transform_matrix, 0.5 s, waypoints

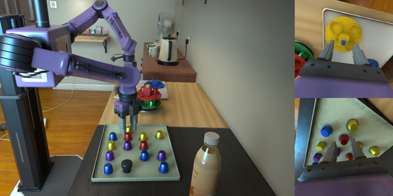R 452 -365 52, 0 0 -100, 79 61 0, 42. L 449 133 86, 0 0 -100, 7 100 0, 56. Base. Camera 457 -1099 490, 8 92 -38, 100 -7 3
right matrix: -0.614 0.789 0.002 0.452 0.789 0.614 0.002 -0.365 0.000 0.003 -1.000 0.052; gripper: 0.042
left matrix: -0.998 0.068 -0.004 0.449 0.068 0.998 0.001 0.133 0.004 0.001 -1.000 0.086; gripper: 0.056
base: 0.000 0.000 0.000

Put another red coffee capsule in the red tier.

right matrix: -0.615 0.789 0.003 0.451 0.789 0.615 0.002 -0.364 0.000 0.003 -1.000 0.028
left matrix: -0.998 0.068 -0.004 0.450 0.068 0.998 0.001 0.133 0.005 0.001 -1.000 0.086
